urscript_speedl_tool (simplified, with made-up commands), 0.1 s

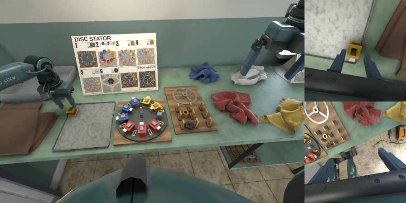R 325 211 317, 0 100 0, 99 0 -14, 110. L -391 449 408, 0 100 1, -100 0 -8, 45. Base. Camera 509, 0 72 69, 100 0 0

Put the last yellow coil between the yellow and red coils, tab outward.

right: speedl(in_tool([0.000, 0.000, 0.000, 0.00, 0.00, 0.00]), a=5)
right: rq_move(0)
left: speedl(in_tool([0.002, -0.003, 0.015, 0.00, 0.04, -0.04]), a=5)
left: rq_move(150)
set_base([0.000, 0.000, 0.00])
